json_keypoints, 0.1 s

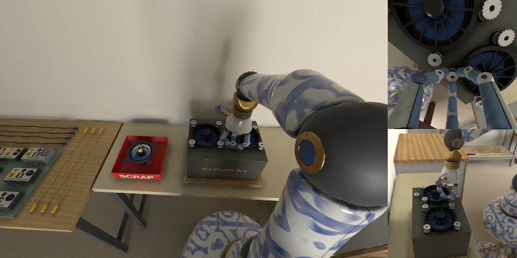R 426 26 211, 0 1 -100, 33 -95 -1, 19, tips 0 -17 147, 15 8 146, -16 9 146. Base. Camera 20 156 711, 69 4 -73, 5 -100 0
{"arm": {"points": [425.9, 24.8, 331.5, 419.9, 44.2, 211.6, 432.6, 7.3, 211.4], "thumb": [0.0, -17.1, 146.5], "index": [15.4, 8.4, 146.1], "middle": [-15.6, 8.9, 145.5]}, "base": [0.0, 0.0, 0.000]}

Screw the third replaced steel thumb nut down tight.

{"arm": {"points": [424.8, 24.0, 331.3, 423.3, 36.8, 211.3, 427.4, 12.7, 211.2], "thumb": [0.0, -6.4, 141.8], "index": [1.7, 2.0, 139.1], "middle": [-5.2, -0.3, 139.5]}, "base": [-0.1, 0.0, 0.000]}
